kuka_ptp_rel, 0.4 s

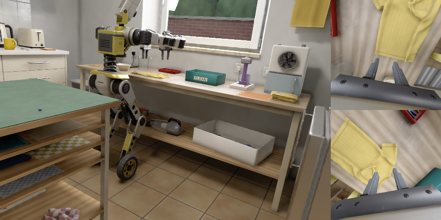R joints 86 28 -76 87 81 -95 3, 512 -103 944, 12 5 -99, 82 -57 7, 40. L joints 88 28 -83 82 88 -96 -35, 506 120 928, 0 0 -100, -100 -1 0, 38. Torso joints 357. Base. Camera -1413 -1326 1121, 82 50 -28, 54 -84 8

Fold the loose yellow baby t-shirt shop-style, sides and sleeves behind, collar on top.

R: PTP_REL {A1 -0.41, A2 -3.23, A3 -1.57, A4 -5.15, A5 -0.96, A6 1.14, A7 -17.57}
L: PTP_REL {A1 -1.00, A2 -0.64, A3 -0.41, A4 -2.55, A5 -1.00, A6 1.11, A7 -1.98}
